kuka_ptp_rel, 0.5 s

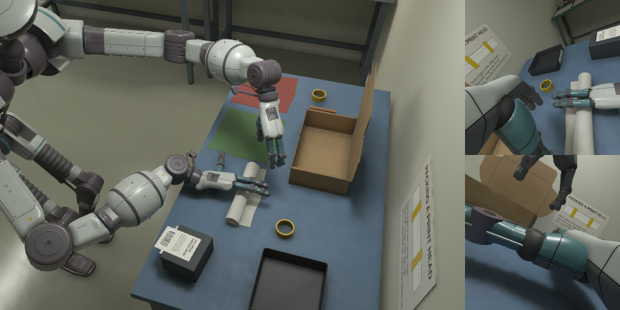R joints 90 31 -80 99 -7 -64 88, 881 -9 817, 55 7 -83, 83 -3 55, 119, tips 154 1 39, 37 177 119, 7 189 125. L joints 109 28 -64 65 86 -69 -23, 945 87 986, 1 -1 -100, -57 82 -1, 105, tips 22 5 153, 30 -121 155, 6 -121 155. Torso joints 384. Base. Camera 1096 -807 1939, -20 65 -74, 96 29 0

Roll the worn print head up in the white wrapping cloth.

R: PTP_REL {A1 -2.01, A2 2.60, A3 -0.56, A4 8.25, A5 -1.86, A6 -5.53, A7 0.65}
L: GRIP(105.4)
